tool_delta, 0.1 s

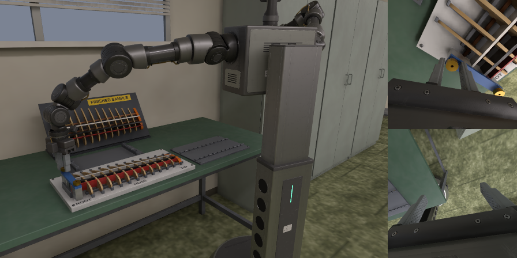R 492 255 1842, 0 100 0, 85 0 52, 110. L -503 471 1018, 0 100 0, 88 0 -47, 31. Base. Camera 1383, 0 29 96, 100 0 0

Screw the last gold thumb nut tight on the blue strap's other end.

R500500500 L501499500500500496506 B500500500
